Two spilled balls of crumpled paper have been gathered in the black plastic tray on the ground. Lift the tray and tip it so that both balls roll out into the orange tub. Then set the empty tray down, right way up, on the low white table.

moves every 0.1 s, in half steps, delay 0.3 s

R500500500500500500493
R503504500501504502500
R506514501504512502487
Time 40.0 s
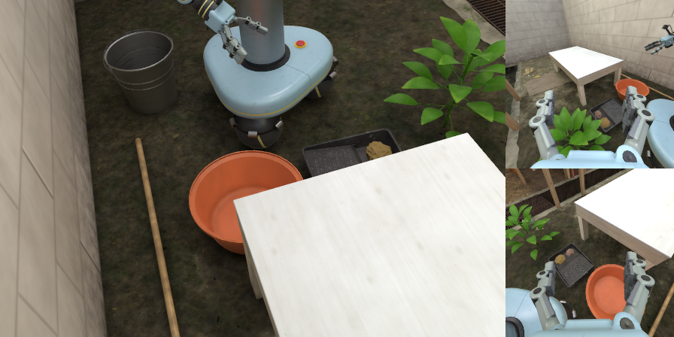C549 R481701536573555460453499412104e382624590 L627673637472517405405512530104e573637718

R513526503510520502500
R521538503514526504491
R528548505518528506500
R532556507520530509491
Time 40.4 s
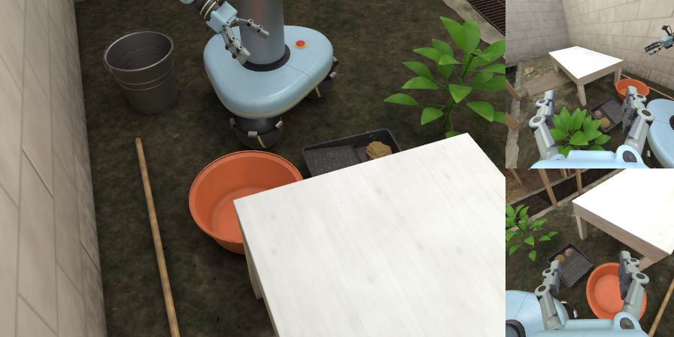C549 R482704536570557457447501415090e385628595 L627673637472517405405512530104e573638718

R537560510523530509500
R543562511526528509492
R546564511528528508500
R547564513529526510492
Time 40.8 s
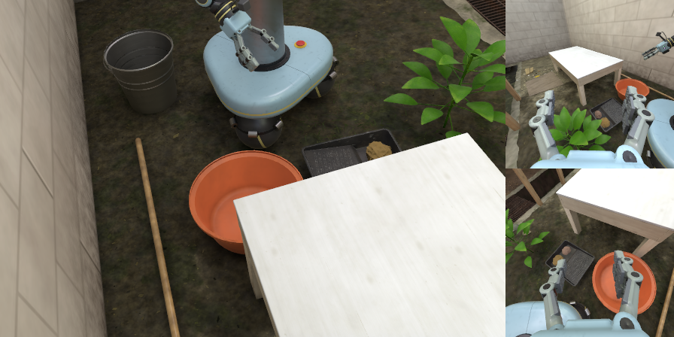C549 R488715537557566452431508429075e399639606 L627673637473517405405512530104e572638718

R547564516530526508500
R550564516530524508491
R550564516529524510500
R550562516530524511492
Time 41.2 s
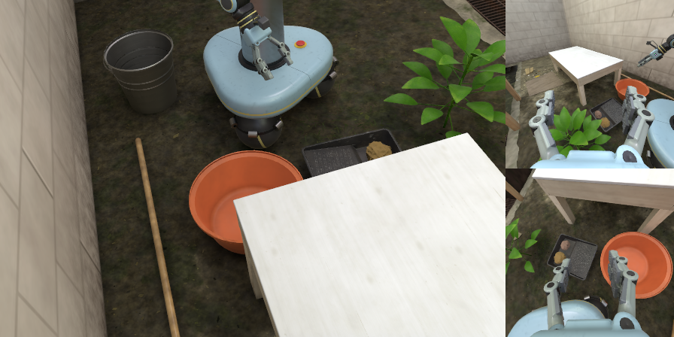C549 R498728539544578456418516445061e417649610 L627673637473517405405512530104e572638718

R548558517529524510500
R548556517529522510492
R541548518525518508500
R533536511519514507500
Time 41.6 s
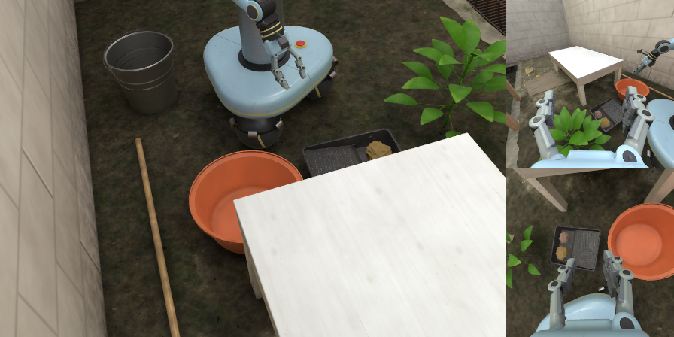C549 R507740542533588466410519462048e431654608 L627673637473517405405512530104e573638718

R518522509512510505500
R510508502
R501502502
hold
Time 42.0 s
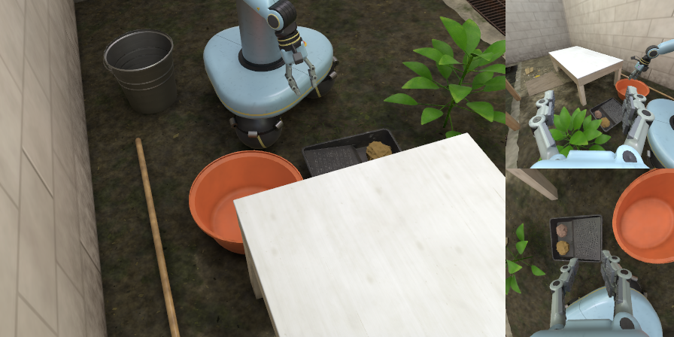C549 R515749545525594476405519477040e447657602 L627673637472517405405512530104e573638718

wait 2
R498506501 L498504501
R498514501e500514500 L498514501e500514503
R498526501e500526500 L500526500e501526504
R498534501501500502500e498538501 L500536500e501536504
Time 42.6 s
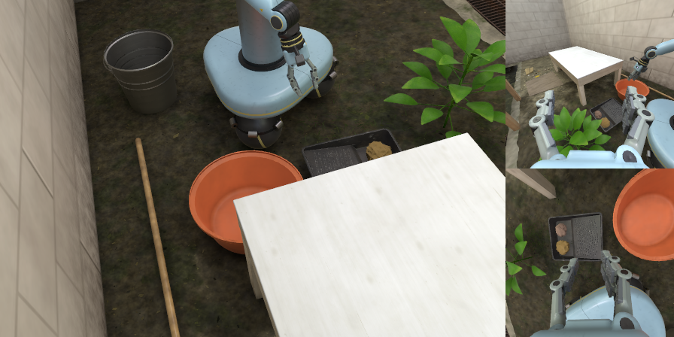C549 R515749545524594477404519477040e447657602 L627673637472517405405512530104e573638718

R498542501e500542500 L500542500e503540503
R498550501e502546499 L498550501e501546502
R498558501e503546495 L500558500e502550496
R500552500e502544496 L500552500501500502500e502546499
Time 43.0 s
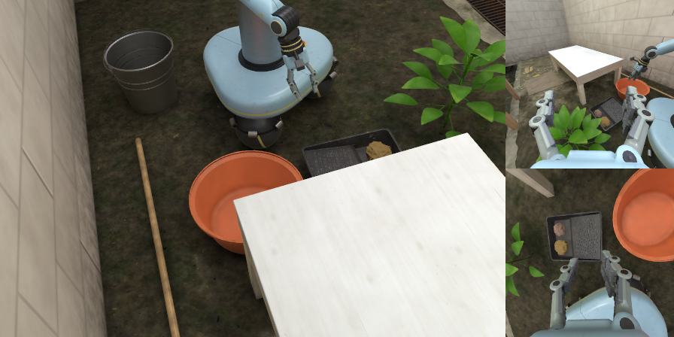C549 R515755545524595477404519478040e447663602 L627679637472517405405512530104e573644718

R498546501e502544499 L500546500e501544502
R500542500e500544500 L498542501e502542506
R498544501e500544500 L498546501e501544504
R500542500e500544500 L500544500e502542506
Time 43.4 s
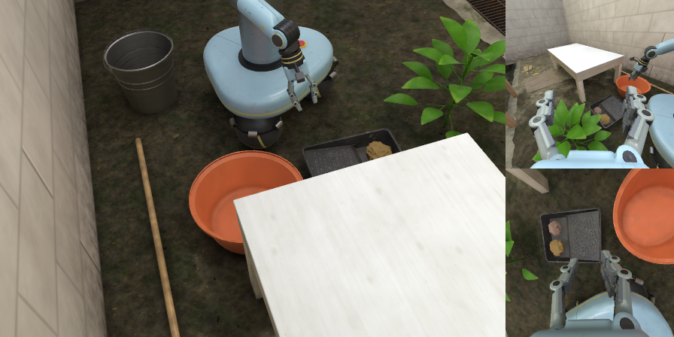C549 R514766545524595478404518478040e448672602 L627690637472517405405511530104e573653718

R500544500e500544500 L500544500e503542503
R500542500e500544500 L500542500e502542506
R498546501e502544499 L500546500e502542506
R498544501e500544500 L500544500e502542506
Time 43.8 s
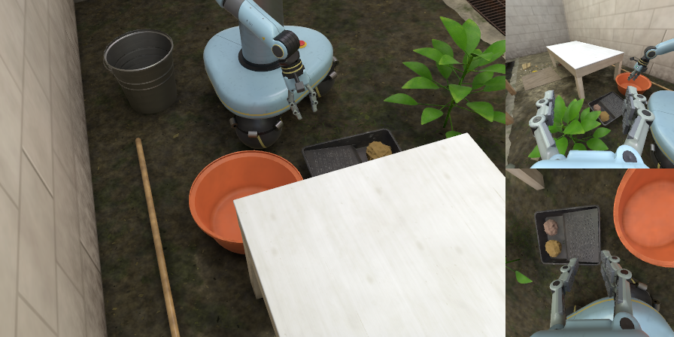C549 R514774546524595478404518478040e448679602 L627698638472517405405511530104e573660719

R500546500e502544499 L500544500e502542506
R500542500e500544500 L500542500e504540507
R500544500e502544499 L498544501e502542506
R500542500e500544500 L498542501e502540506
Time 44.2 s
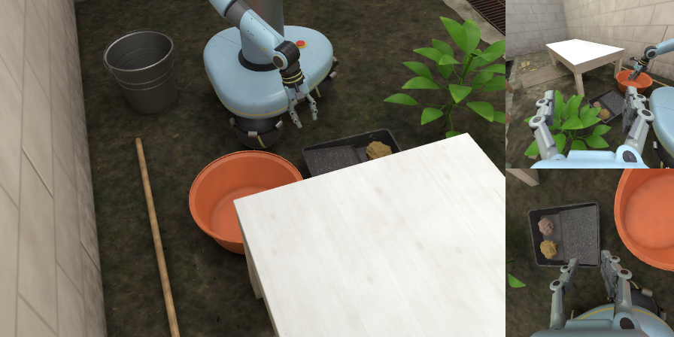C549 R514784546524595478404519478040e448690602 L627709637472517405405511530104e574670720

R500544500e502544499 L500544500e502540506
R500542500e500544500 L500544500e504540505
R500542500e502544499 L500544500e505540506
R500544500e502544499 L500542500e505540506
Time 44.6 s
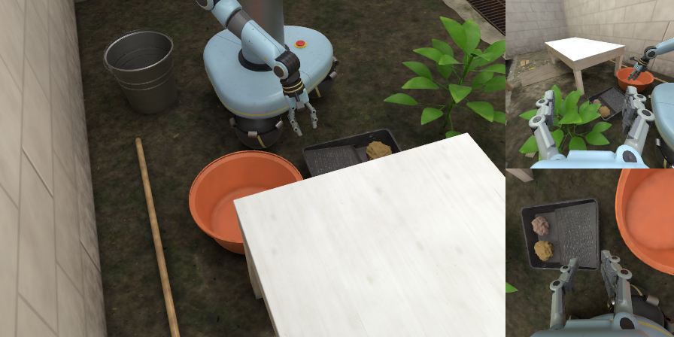C549 R514793546524595478404519478040e448699602 L627717638472517405405511530104e575679721

R500546500e502544499 L500542500e505540506
R500546500e502544499 L500544500e504540505
R500542500e502542499 L500542500e505538506
R502542499e502542499 L500542500e505538506
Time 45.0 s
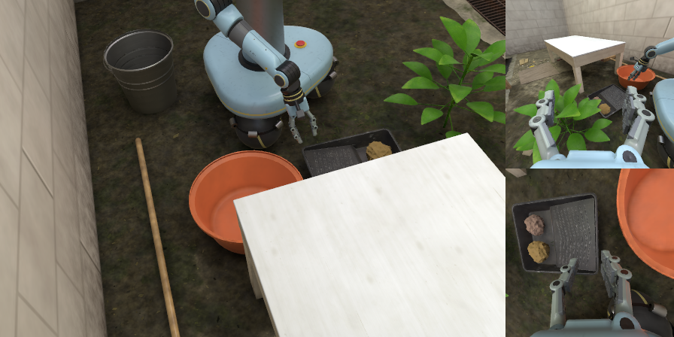C549 R514802546524595478404519478040e448708602 L627726638472517406405511530104e576687722

R503538497e502542499 L500538500499500498500e506534508
R503532497e498540501 L500532500e507530512
R503520497e497532503 L502520499e507522512
R503510497e498518501 Le504512507
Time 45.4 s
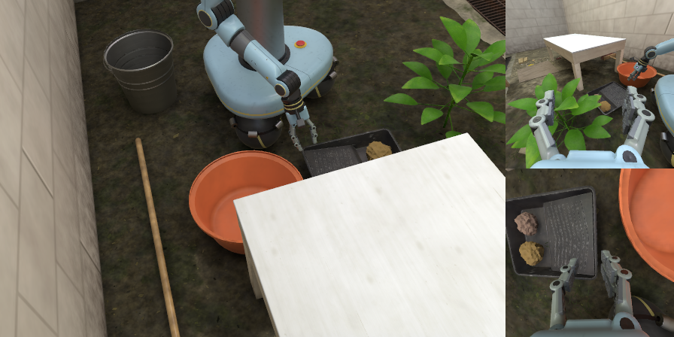C549 R514811545524595478404519478040e449716601 L627735638472517405405511530104e577694723

R503502497499500498500
hold
hold
hold
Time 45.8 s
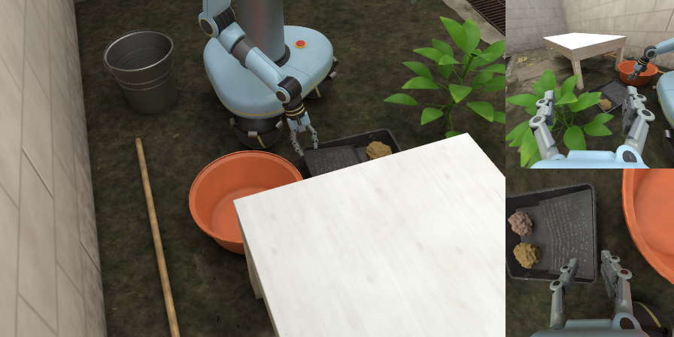C549 R515815545524594477404519477040e448720602 L627739637472517405405512530104e578697725

hold
hold
hold
hold
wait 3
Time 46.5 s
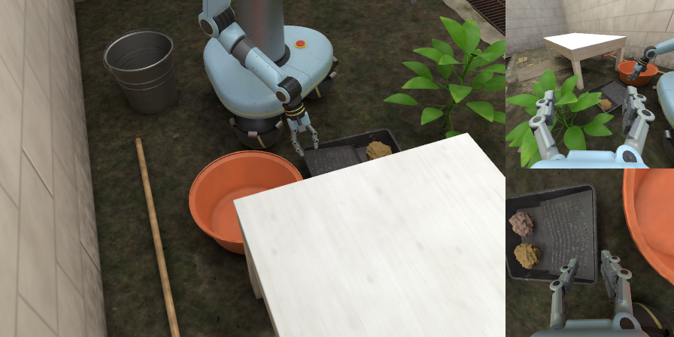C549 R515815545524594477404519477040e448720602 L627739637472517405405512530104e578697725

R499518498
R499540496
R499562493
R501572492
R501572492
R504564492
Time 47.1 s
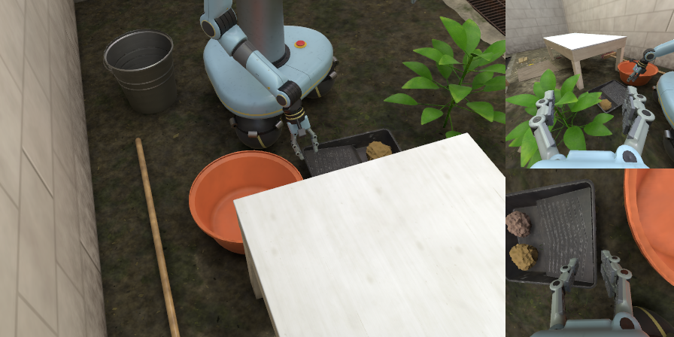C549 R515822544524594477404519477040e451722598 L627739637472517405405512530104e578697725

R503550495
R505538496
R503528497
R503522497
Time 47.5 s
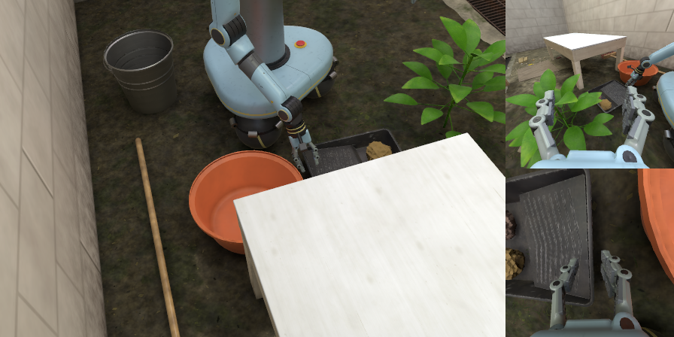C549 R516835542524594477405519477040e459724590 L627739637472517405405512530104e578697725

R500514500
hold
hold
R500498500500500500460
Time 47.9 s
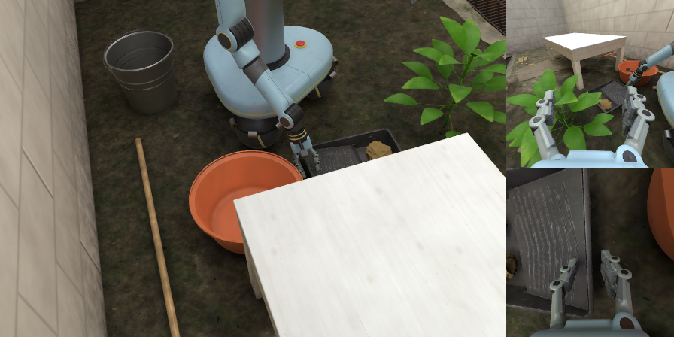C549 R516840542524594477405519477040e463724586 L627739637472517405405512530104e578697725

hold
hold
R498500501
hold
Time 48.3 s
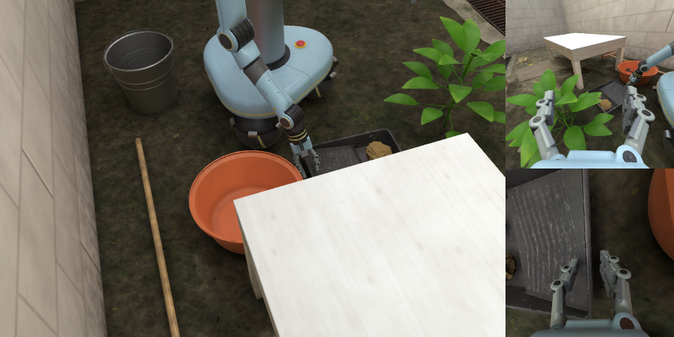C549 R517840542524594477405519477026e463724586 L627739637472517405405512530104e578697725

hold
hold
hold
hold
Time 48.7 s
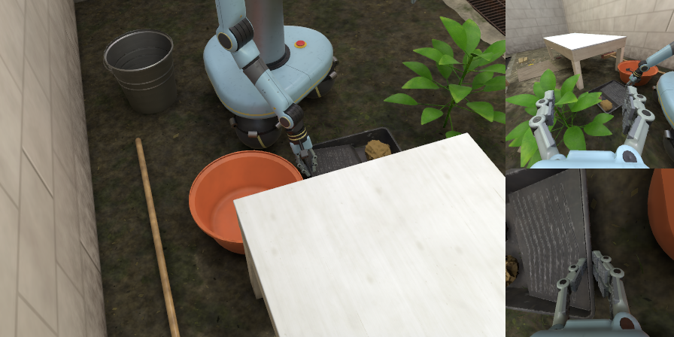C549 R517840542525594477405520478009e463724586 L627739637472517405405512530104e578697725

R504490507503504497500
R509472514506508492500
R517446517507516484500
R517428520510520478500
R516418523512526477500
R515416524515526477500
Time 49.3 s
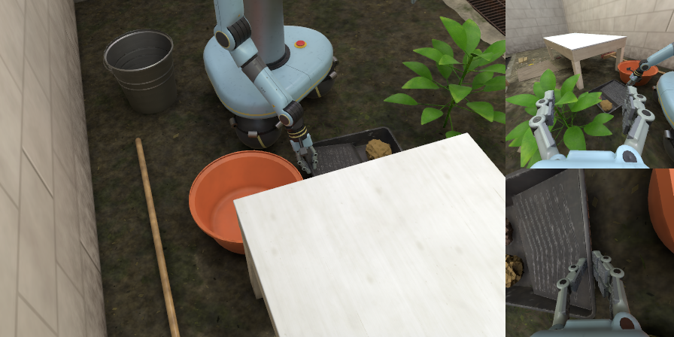C549 R518834544528594479405525484011e459724591 L627739637472517405405512530104e578697725

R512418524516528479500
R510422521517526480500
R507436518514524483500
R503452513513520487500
